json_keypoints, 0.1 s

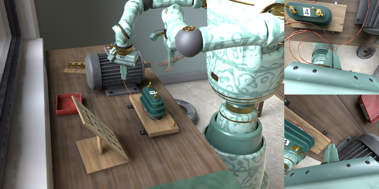R 525 -109 151, -2 -14 -99, 82 -57 6, 0. L 325 -86 193, -1 -1 -100, -14 -99 1, 2. Base. Camera 789 1015 716, -25 -83 -49, -96 29 0
{"right": {"points": [528.4, -91.8, 269.4, 517.2, -103.4, 150.1, 533.7, -114.7, 151.3]}, "left": {"points": [326.1, -85.1, 312.9, 323.7, -96.6, 193.0, 326.7, -75.0, 192.9]}, "base": [0.0, 0.0, 0.000]}

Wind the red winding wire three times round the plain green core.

{"right": {"points": [528.5, -108.0, 241.4, 518.9, -122.4, 122.2, 534.7, -134.5, 124.1]}, "left": {"points": [334.6, -87.5, 316.0, 332.8, -99.3, 196.1, 334.7, -77.3, 196.0]}}
